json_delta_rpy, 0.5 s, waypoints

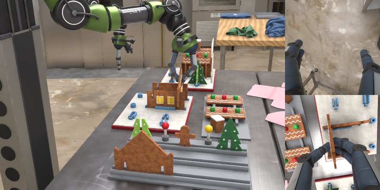R 513 35 995, -8 -27 -96, -100 5 7, 1, tips 0 -10 145, 12 8 147, -12 9 146. L 134 597 911, 6 38 -92, -14 -91 -39, 126, tips 0 75 145, 12 -74 147, -12 -74 147. Base. Camera 653 -1046 1334, -24 91 -35, 97 24 -3

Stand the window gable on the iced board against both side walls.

{"right": {"position": {"x": -0.1, "y": 0.1, "z": -20.7}, "rotation": {"roll": 0.1, "pitch": -0.1, "yaw": 0.0}, "grip": 0.00, "thumb": {"thumb_x": 0.0, "thumb_y": 9.1, "thumb_z": -4.0}, "index": {"index_x": 0.0, "index_y": -9.5, "index_z": -3.9}, "middle": {"middle_x": 0.0, "middle_y": -7.8, "middle_z": -3.6}}, "left": {"position": {"x": 0.0, "y": -0.2, "z": 0.2}}, "base": {"forward": 0.1, "left": 0.1, "turn_left": 0.0}}
